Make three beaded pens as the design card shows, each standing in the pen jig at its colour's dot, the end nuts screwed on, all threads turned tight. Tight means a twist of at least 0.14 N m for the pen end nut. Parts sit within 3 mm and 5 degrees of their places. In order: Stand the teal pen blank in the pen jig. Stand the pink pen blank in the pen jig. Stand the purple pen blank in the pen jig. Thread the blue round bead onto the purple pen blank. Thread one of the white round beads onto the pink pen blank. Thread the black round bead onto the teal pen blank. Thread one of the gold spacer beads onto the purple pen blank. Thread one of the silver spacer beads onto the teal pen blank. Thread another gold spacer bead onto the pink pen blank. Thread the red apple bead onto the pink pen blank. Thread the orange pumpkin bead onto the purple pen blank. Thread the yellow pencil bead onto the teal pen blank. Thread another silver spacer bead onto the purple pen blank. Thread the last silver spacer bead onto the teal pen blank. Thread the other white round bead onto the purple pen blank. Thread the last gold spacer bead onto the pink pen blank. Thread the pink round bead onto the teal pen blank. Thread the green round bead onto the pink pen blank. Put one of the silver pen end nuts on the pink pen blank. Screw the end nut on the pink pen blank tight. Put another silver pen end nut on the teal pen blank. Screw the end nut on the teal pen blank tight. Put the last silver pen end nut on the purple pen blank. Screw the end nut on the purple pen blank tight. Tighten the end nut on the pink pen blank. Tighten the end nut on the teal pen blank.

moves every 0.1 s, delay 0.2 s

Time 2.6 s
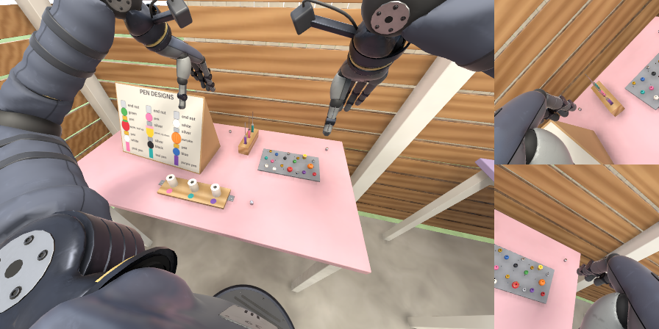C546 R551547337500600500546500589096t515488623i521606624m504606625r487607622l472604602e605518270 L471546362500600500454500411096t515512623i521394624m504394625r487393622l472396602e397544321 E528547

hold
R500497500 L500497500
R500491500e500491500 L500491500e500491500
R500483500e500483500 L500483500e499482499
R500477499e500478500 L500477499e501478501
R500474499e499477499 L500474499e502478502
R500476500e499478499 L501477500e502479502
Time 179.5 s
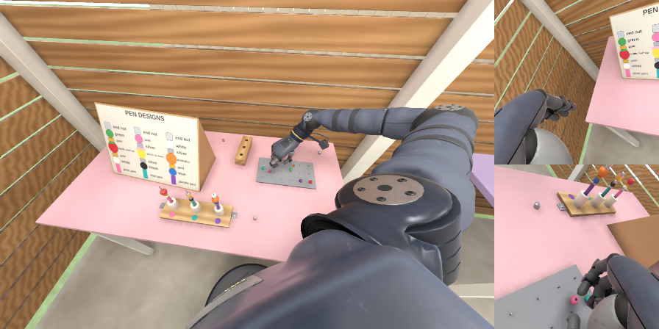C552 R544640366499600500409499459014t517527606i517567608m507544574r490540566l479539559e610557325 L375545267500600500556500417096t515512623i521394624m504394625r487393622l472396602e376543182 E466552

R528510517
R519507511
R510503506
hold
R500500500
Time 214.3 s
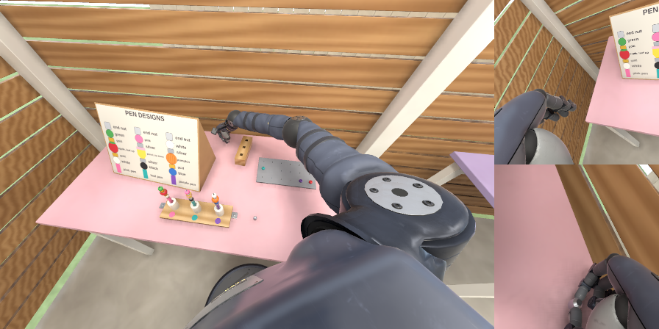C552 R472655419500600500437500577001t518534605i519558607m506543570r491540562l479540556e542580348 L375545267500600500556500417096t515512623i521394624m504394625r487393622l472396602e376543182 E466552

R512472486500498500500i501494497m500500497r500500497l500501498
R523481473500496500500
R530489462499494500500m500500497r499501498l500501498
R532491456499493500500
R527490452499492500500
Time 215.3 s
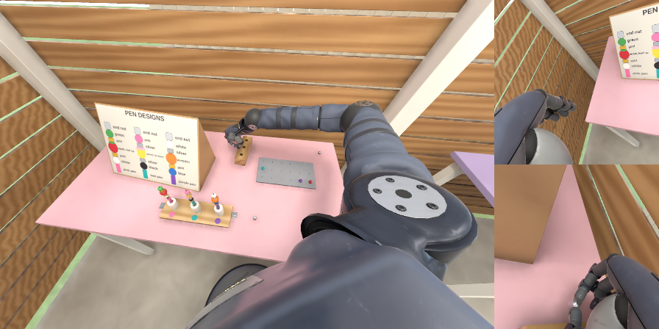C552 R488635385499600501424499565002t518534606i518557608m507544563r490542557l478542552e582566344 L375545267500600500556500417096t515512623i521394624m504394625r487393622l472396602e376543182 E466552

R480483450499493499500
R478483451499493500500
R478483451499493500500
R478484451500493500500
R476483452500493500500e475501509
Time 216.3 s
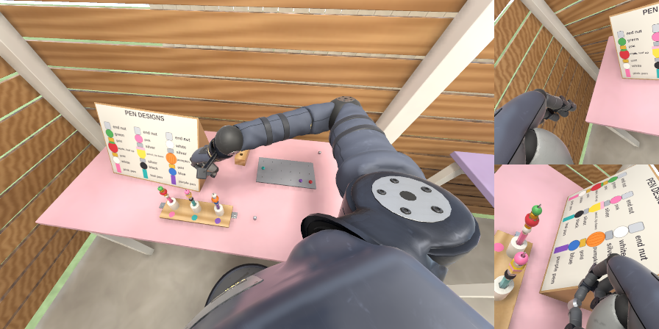C552 R464617334500600500409500542002t518534606i518557608m507545563r490542556l478542551e560567351 L375545267500600500556500417096t515512623i521394624m504394625r487393622l472396602e376543182 E466552

R449489486500493500500t500504499i502493496r500501500
R450491492500494500500e451494498
R458493496500495500500
R470495498500496501500
R483497499
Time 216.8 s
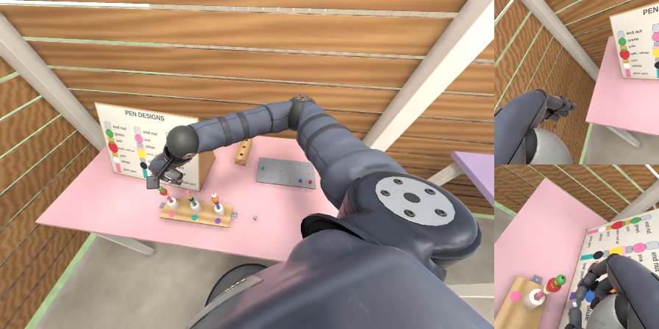C552 R438611325501600500405500530003t518534606i520557608m507545563r490543556l478542551e534565351 L375545267500600500556500417096t515512623i521394624m504394625r487393622l472396602e376543182 E466552

R494498500500499501500
hold
R501500501
hold
hold
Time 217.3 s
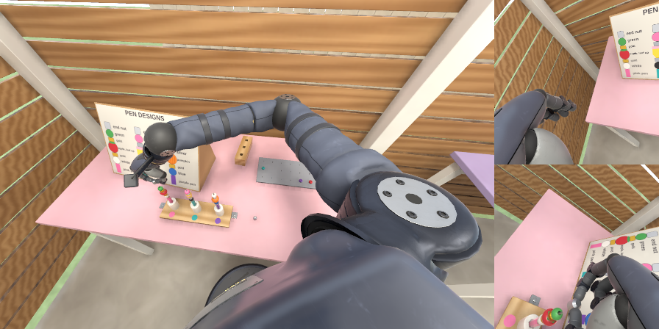C552 R431610325500600500404500527003t518534607i520557607m507545563r490543556l478542551e530565350 L375545267500600500556500417096t515512623i521394624m504394625r487393622l472396602e376543182 E466552

R502502498
R504504496
R504505496
R503505498
R501505499
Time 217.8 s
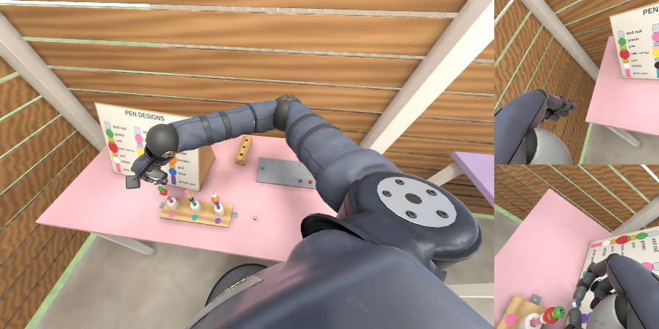C552 R432611324500600500404500527003t518533607i520557607m507545563r490543556l478542551e530566350 L375545267500600500556500417096t515512623i521394624m504394625r487393622l472396602e376543182 E466552

R500505499
R500504500
R500503501
R500502501
R500502500
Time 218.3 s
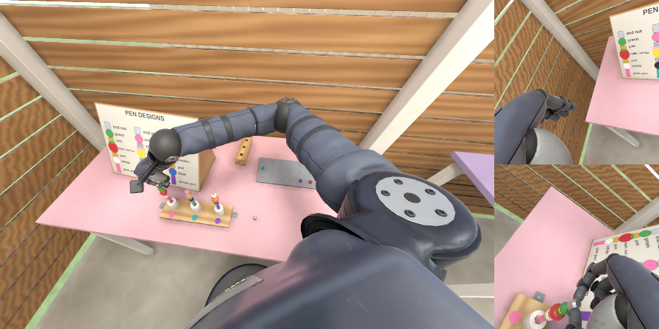C552 R433614324500600500404500527003t518533607i520557607m507545563r490543556l478542551e531567350 L375545267500600500556500417096t515512623i521394624m504394625r487393622l472396602e376543182 E466552

hold
Rt501505497i500494497
hold
hold
R500500500
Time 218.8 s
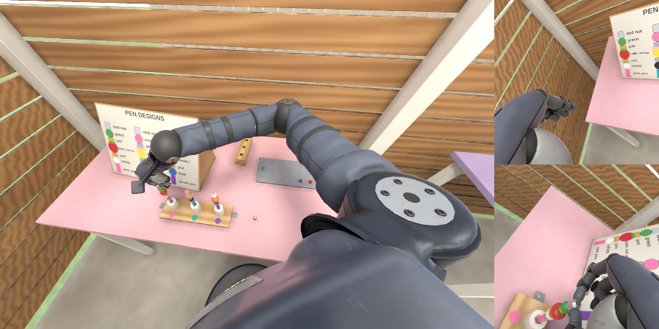C552 R433615324500600500404500527003t518533607i520557607m507545563r490543556l478542551e531568350 L375545267500600500556500417096t515512623i521394624m504394625r487393622l472396602e376543182 E466552

Rt501507497i501492496
R500501500t501508496i502491495
R500501499500502500500t501509496i502490495
R501501499500506500500
R501501499500511500500
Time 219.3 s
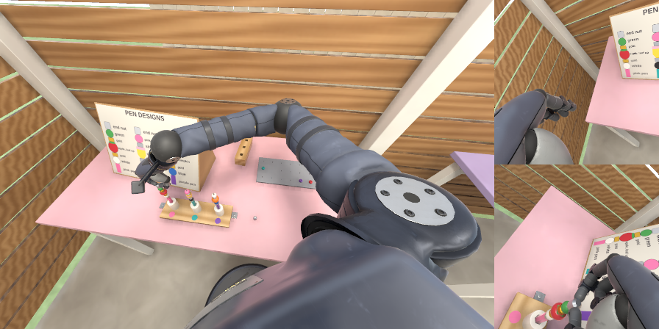C552 R433615324500600500404500528002t518534606i519557608m507545563r490543556l478542551e531568350 L375545267500600500556500417096t515512623i521394624m504394625r487393622l472396602e376543182 E466552

R501501500500517500500
R501501500500525499500e483502495
R501501499500534499500
R501501499500540499500
R501501499500542500500
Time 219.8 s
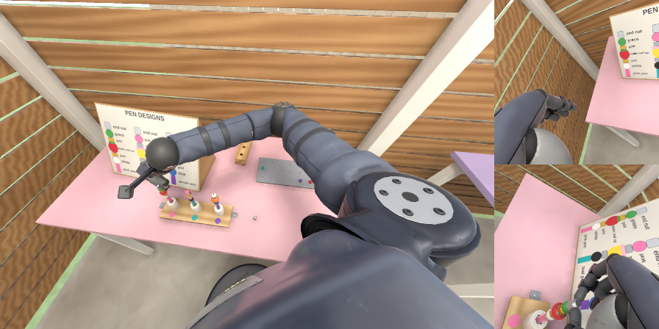C552 R433615323500600500418500557002t518534606i519557608m507545563r490543556l478542551e524570348 L375545267500600500556500417096t515512623i521394624m504394625r487393622l472396602e376543182 E466552

R501501498501543500500e464503484
R501501498500543499500e462488485
R501501498500538499500e467479488
R500501499500529499500e472477489
R500500499500519499500e481483492
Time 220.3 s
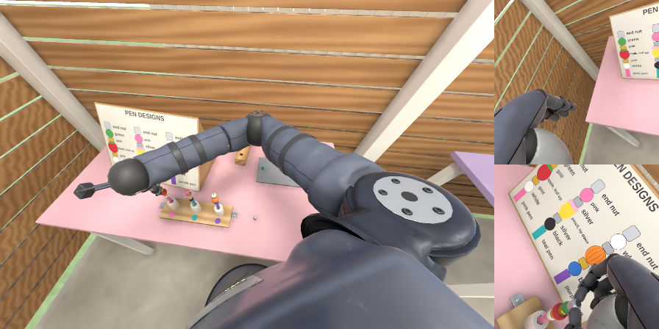C552 R434615323499600500480500598002t518534606i519557608m507545563r490543556l478542551e506568340 L375545267500600500556500417096t515512623i521394624m504394625r487393622l472396602e376543182 E466552

R500500500500509499500
hold
hold
hold
Rt500505498i501495497e500495501
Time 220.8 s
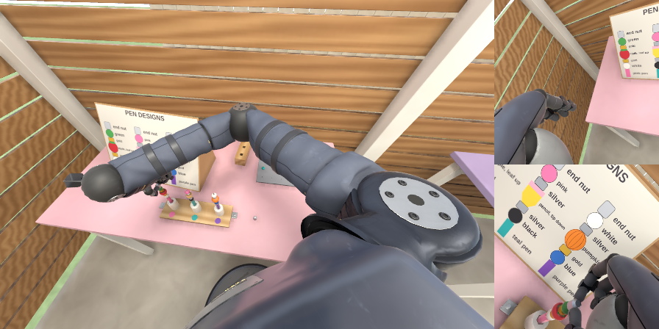C552 R434615322500600500504500600002t518534606i519557608m507545563r490543556l478542551e502564338 L375545267500600500556500417096t515512623i521394624m504394625r487393622l472396602e376543182 E466552

R500501500500497500500t500499500i500499500e500489502
R500501500500488500500t500498500i500501500e507485507
R500500501500477500500t500497500i500503500
R501500502499465500500t500496500i500504500
R501500502499455500500
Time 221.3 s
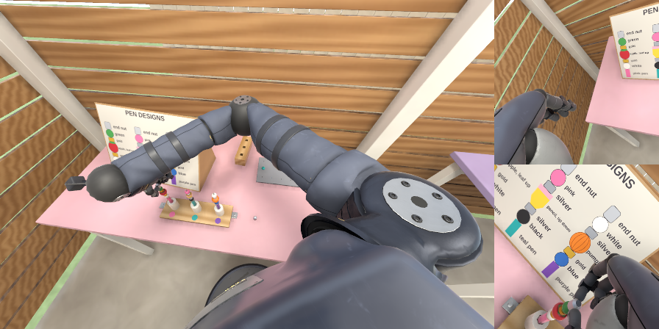C552 R434615323500600501491499600005t518532607i518558608m507545563r490543556l478542551e503560340 L375545267500600500556500417096t515512623i521394624m504394625r487393622l472396602e376543183 E466552

R500500502500449500500t500499500i499504500m500499503r500499502l500499501
R499499501500448500500t500501500m500499507r500500504l501497503
R499499501500447500500m500498508r500499504l501498505
R499499501499448501500m500499507r500498506e533489510
R499499501499453501500r500498505l500500502
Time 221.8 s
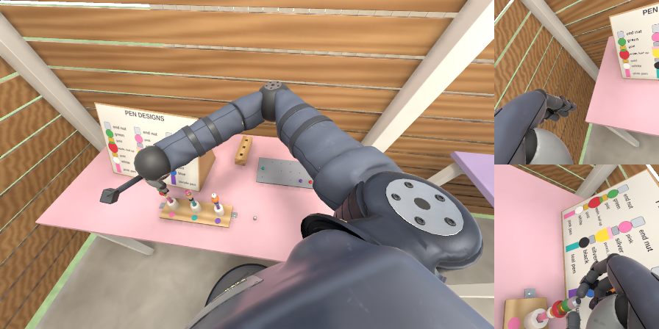C552 R433616323501600500413501550009t518530607i518564608m507544569r490542559l479539554e524556350 L375545267500600500556500417096t515512623i521394624m504394625r487393622l472396602e376543182 E466552

R499499501499459501500m500500503r500499504l500501503
R498499501499463500500
R498499501500464501500r500500502l500500503
R498499500500465501500
R499500500499464500500e490515497
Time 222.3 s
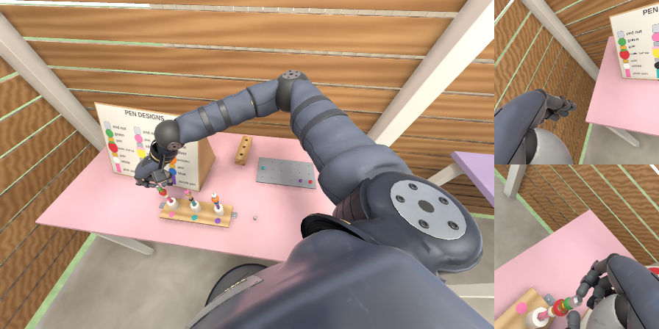C552 R433615323501600500401501483008t518530607i518564608m507543574r490541565l478540558e531551352 L375544267500600500556500417096t515512623i521394624m504394625r487393622l472396602e376543182 E466552

R498500500499460500500
R498500499500457500500l501500501
R499501498500453500500e466514488
R499500498500449500500
R499499498500448500500
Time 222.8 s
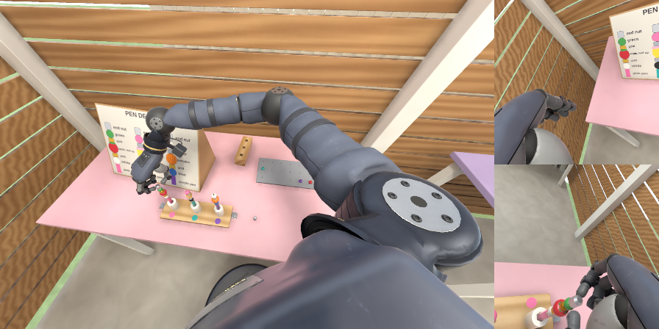C552 R432616323501600500445500416008t518530607i518564608m507543574r490540566l479539560e520561348 L375545267500600500556500417096t515512623i521394624m504394625r487393622l472396602e376543182 E466552

R499499498500447500500e450498473
R500500498501447500500
R500500499501449500500
R501500499501457499500e465490472
R501499500502467499500
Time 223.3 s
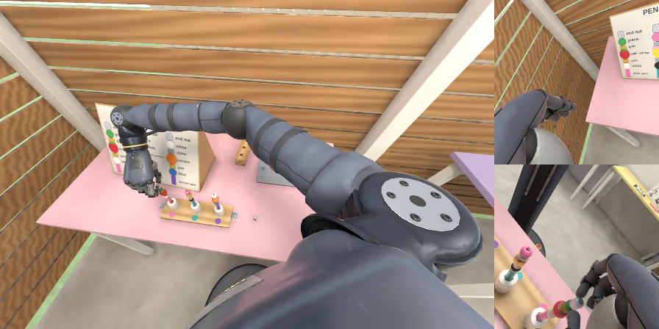C552 R432616322499600499537499407008t518530607i518564608m507543574r490540566l479539560e496561334 L375545267500600500556500417096t515512623i521394624m504394625r487393622l472396602e376543182 E466552

R501499501502481499500
hold
hold
R500501501500500500500
R500500500
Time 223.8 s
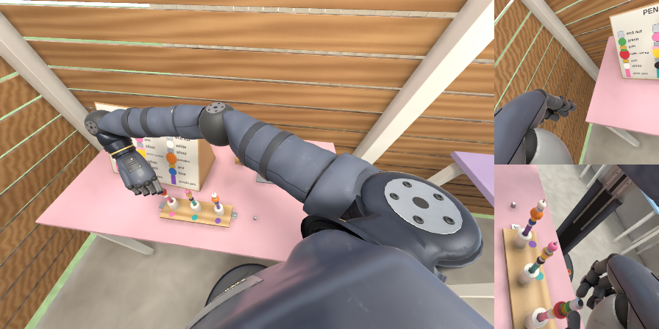C552 R432615322500600500564500423008t518530607i518564608m507543574r490540566l479539560e489558329 L375544267500600500556500417096t515512623i521394624m504394625r487393622l472396602e376543183 E466552

hold
R500500499
R499500497
hold
hold
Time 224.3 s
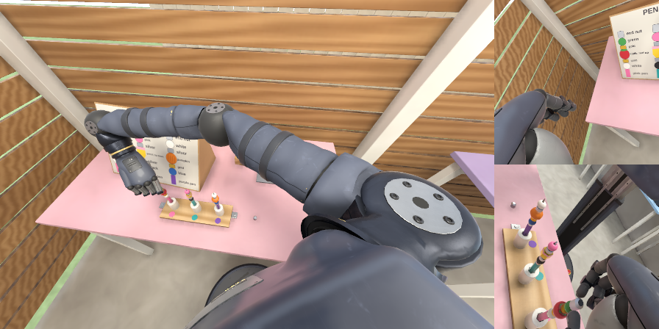C552 R432615321500600500564500423008t518530607i518564608m507543574r490540566l479539560e489558328 L375544267500600500556500417096t515512623i521394624m504394625r487393622l472396602e376543183 E466552

hold
Rt500505500i501495500
hold
R500500500500502500500i501495500
R500500500500506500500i500495500
R500500501500514500500t500499499i500498499
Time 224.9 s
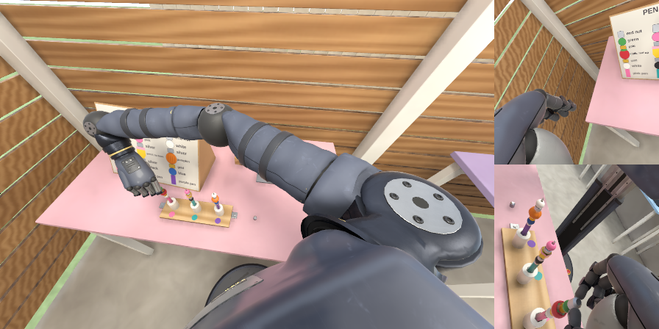C552 R432615321500600500563500422003t518534607i518560608m507543574r490540566l479539560e489558328 L375544267500600500556500417096t515512623i521394624m504394625r487393622l472396602e376543183 E466552

R500500501500523500500t500503497i501495497m500500498r500500498l500500498
R500501502500535501500t501507495i502493495m500500497r500500497
R501500503500545501500t501508496m500500497l500500497e540503531
R501500503500551500500t501509496i501492496m500500497r500500497l501500497
R501499502500552500500m500500497r500500497
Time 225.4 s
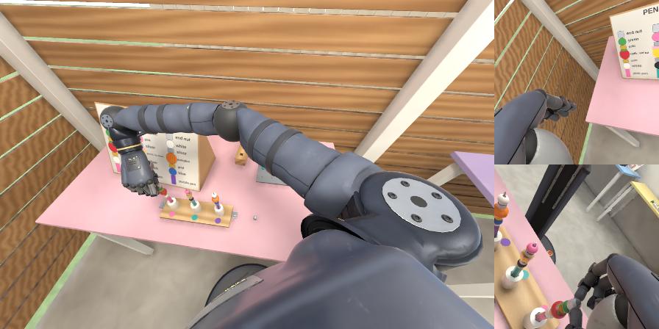C552 R431615321500600500526500403001t518534605i519558607m507543572r490540564l479539558e496560334 L375545267500600500556500417096t515512623i521394624m504394625r487393622l472396602e376543183 E466552

R501500501500552501500m500500497l501500498e551499525
R501500502500552501500m500500497r500500497l500500498
R501500501500548501500m500500497l500500498
R501499501500544502500e530475511
R501500501500540501500m500500497r499501497l500501498
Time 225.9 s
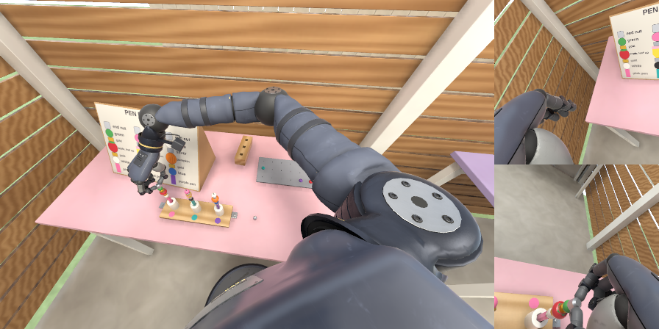C552 R432615323501600501430501428001t517535605i518557607m507543567r491540560l479540554e524558350 L375544267500600500556500417096t515512623i521394624m504394625r487393622l472396602e376542182 E466552

R501500500499535501500
R501500500499531501500e504469500
R502500500500531500500t503508496m500501499r500501499l500501499
R502500500500532499500
R501500500500532500500
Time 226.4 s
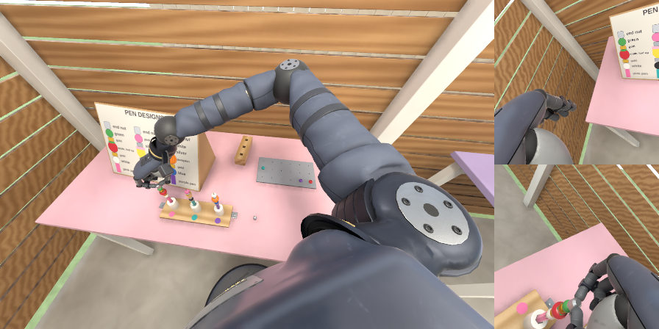C552 R432615323500600500401500484001t517535605i518558607m507543564r490541557l479541552e529542351 L375544267500600500556500417096t515512623i521394624m504394625r487393622l472396602e376543182 E466552

R501500500500534500500m500501499r500501499
R501500500500540500500
R501500500500548500500e474507493
R501500499501552500500
R501500499501553499500e460507485
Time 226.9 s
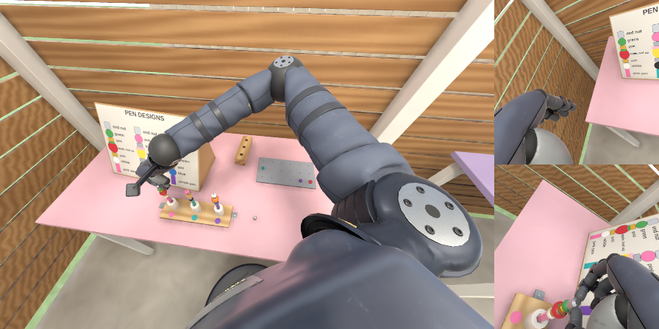C552 R433615323500600499414500552002t518535606i518558607m507545563r490542556l478541551e522544349 L375545267500600500556500417096t515512623i521394624m504394625r487393622l472396602e376543182 E466552

R501500499500553499500
R501500498500551499500e459509479
R501500498501542499500
R501500498501532499500
R501500499500518499500
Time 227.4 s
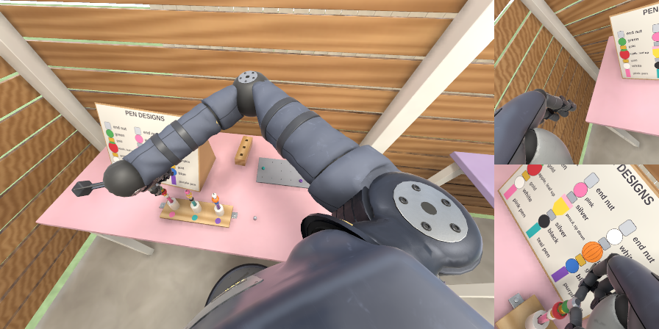C552 R434616323499600500487500599002t518535606i518558607m507545562r490542556l478541551e503549341 L375545267500600500556500417096t515512623i521394624m504394625r487393622l472396602e376543182 E466552

R501500500500507499500
R501500500
hold
Rt501507497i501493497r500501500
Rt500503499i500497499
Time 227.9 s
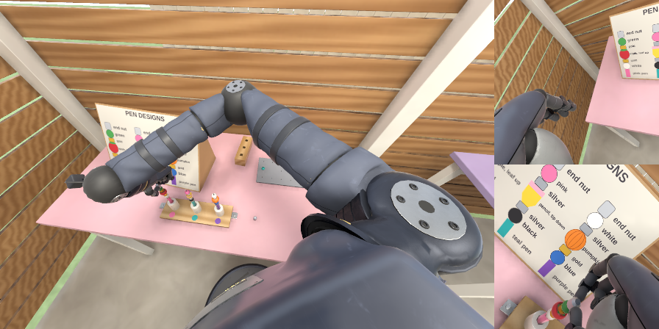C552 R434616322500600501504499600002t518535606i518558607m507545562r490542556l478541551e500551338 L375545267500600500556500417096t515512623i521394624m504394625r487393622l472396602e376543182 E466552

R500500500499498500500t500499500i500501500r500499500
R500500500499489500500t500498500i500502500r500499500
R500500500500479500500t500496500i499503500
R500500501500466500500t500496501i499503500e523489514
R500500502500455500500t500497500i500502500
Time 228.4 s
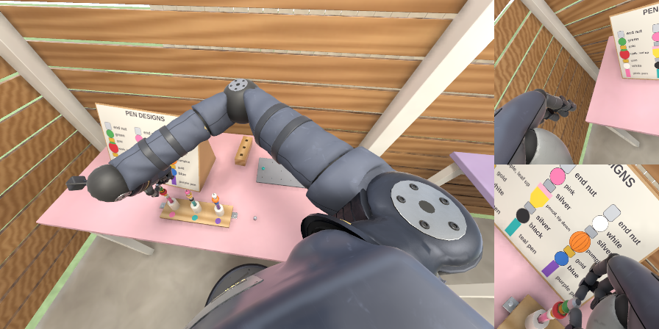C552 R434616322500600500488500599005t518532606i518560608m507545562r490542556l478541551e503550340 L375545267500600500556500417096t515512623i521394624m504394625r487393622l472396602e376543182 E466552

R500499502500450500500t500499500i500502500m500499505r500498502l500499503e539488519
R500499501500448500500t500501500i500502500m500498507r500499506
R499499500499447500500m500499509r500499505l501497504e538494514
R499500500499448500500l501499505e532491510
R499500501499455501500m500500505r500500502e522484505
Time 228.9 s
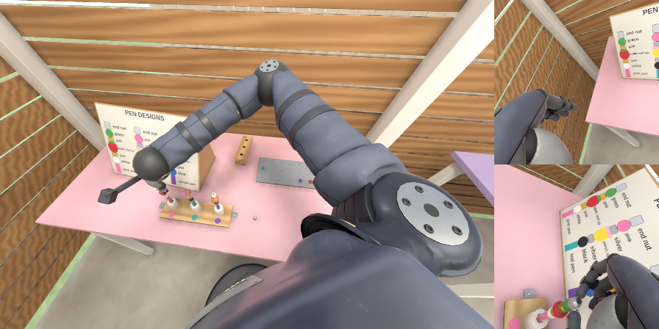C552 R433615323501600500420500560008t518530606i518563608m507543568r490540560l478540554e518545348 L375544267500600500556500417096t515512623i521394624m504394625r487393622l472396602e376543182 E466552

R499500501499463501500r500500502
R498498501499468501500l500500502
R498499501499470500500r500500502
R498499501500471500500r500500502
R498500500500471501500e504531504
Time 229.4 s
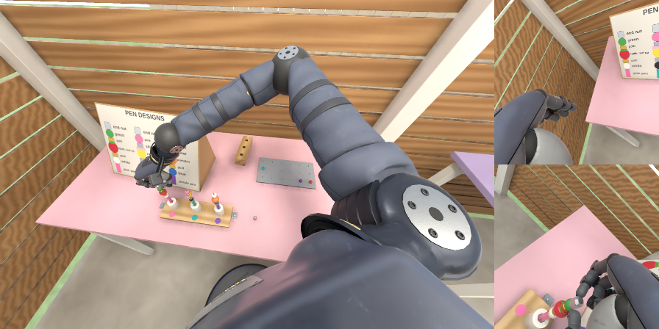C552 R433616323501600500400501491008t518531606i518564608m507543574r490540563l479539559e527539350 L375545267500600500556500417096t515512623i521394624m504394625r487393622l472396602e376543182 E466552

R499500499500470501500r500500502e502542503
R500501499500465500500e495541499
R499500499500459500500 Le500501501
R498499499500454500500
R498499498500450500500
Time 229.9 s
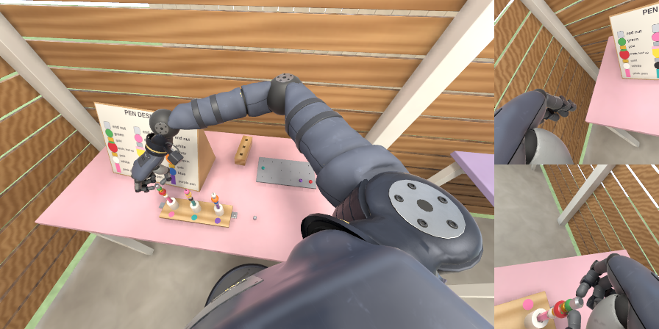C552 R432615323500600500428500431008t518531606i518564608m507543574r490540566l479539559e524555350 L375544267500600500556500417096t515512623i521394624m504394625r487393622l472396602e376542182 E466552

R499501497500448500500
R499500498500447500500e450502474
R500501498501448499500
R500500498501448500500
R501500498501454500500e461492471
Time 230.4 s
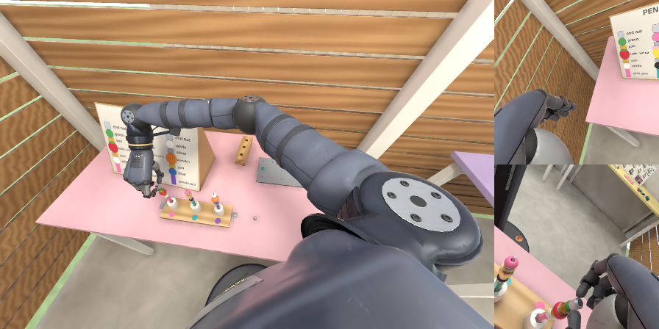C552 R432616321500600499513499401008t518531606i518564608m507543574r490540566l479539559e502561339 L375545267500600500556500417096t515512623i521394624m504394625r487393622l472396602e376542182 E466552

R501499499502464499500
R500499501502477499500
R500500501501489499500
R501501501501497500500
hold
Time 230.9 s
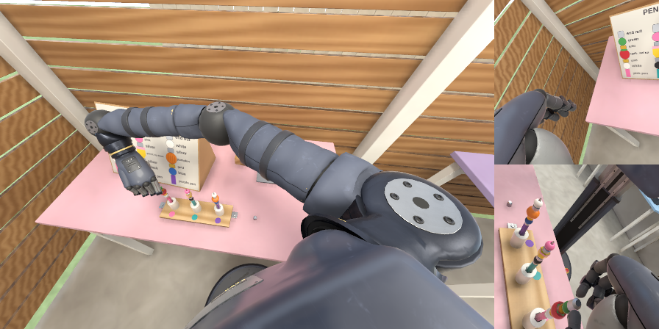C552 R432615321500600499564499423008t518531606i518564608m507543574r490540566l479539559e489558328 L375544267500600500556500417096t515512623i521394624m504394625r487393622l472396602e376542183 E466552

hold
hold
R499500499t500505500i501495500
R499500499500501500500
R500500499500503500500i500495500
R500500500500506500500t500499500i499500500
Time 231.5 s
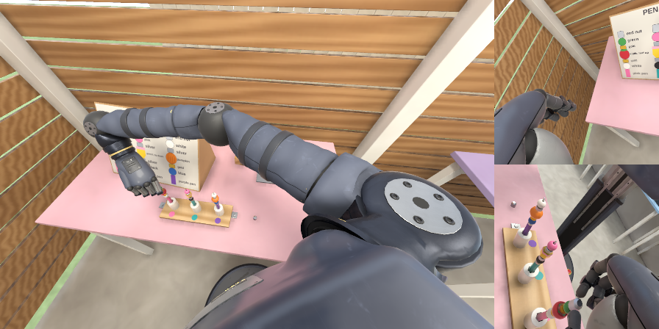C552 R432615321500600500564500423004t518533606i518561608m507543574r490540566l479539559e489558328 L375544267500600500556500417096t515512623i521394624m504394625r487393622l472396602e376542182 E466552

R500500501500514500500t500500498i500497498m500501499r500500499
R500500502500523500500t500503497i501495497m500500497r500500497l500500497
R501500502500535500500t501507496i502492496l501500497e528502524
R501500502500545501500m500500497r500500497
R501499503500550501500t501507497i501494497m500500497r500500497l501501498
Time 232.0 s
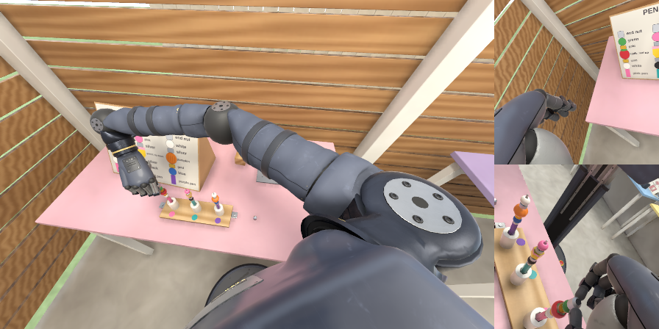C552 R431615321500600500547500412002t517534605i518559607m507544573r491540565l479539559e492559332 L375544267500600500556500417096t515512623i521394624m504394625r487393622l472396602e376542182 E466552

R501499503500552501500t502508497i501492497m500500497l500500498e551501529
R501499502500553501500m500500497r499500497l500500498
R501500501499552501500t501509497m500500497r499500497l500500498
R501500501499548501500m500500497l500501498e539484515
R502500501500544501500i501492496m500500497r500501497l500501498e527472510
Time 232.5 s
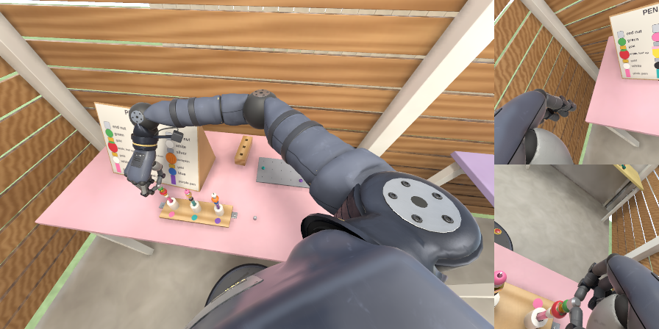C552 R431615322501600501460501408001t517535605i519557607m507543568r490540561l479539555e515559346 L375544267500600500556500417096t515512623i521394624m504394625r487393622l472396602e376542182 E466552

R502500501500539501500 Le500499500
R501500500500534501500e508469502
R501500500500530500500t503509495m500501498r500501499l500501499e499463498
R501500501500529500500
R502501500500529500500
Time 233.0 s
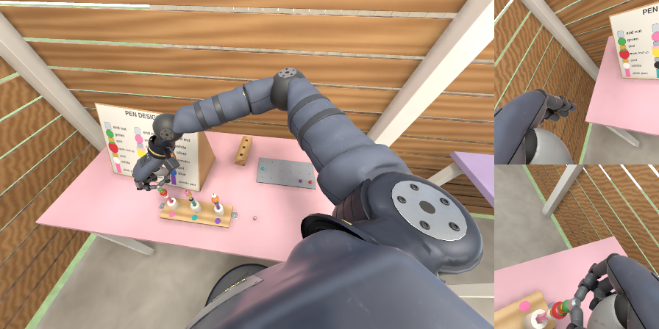C552 R432615323500600500407500463000t516535606i518557608m507543564r490541557l479541552e528548351 L375545267500600500556500417096t515512623i521394624m504394625r487393622l472396602e376543182 E466552

R502500500500530500500m500501500r500501499l500501499
R502500500500531500500
R501500500500536500500
R501500500500545499500e478506494
R501500500500551499500
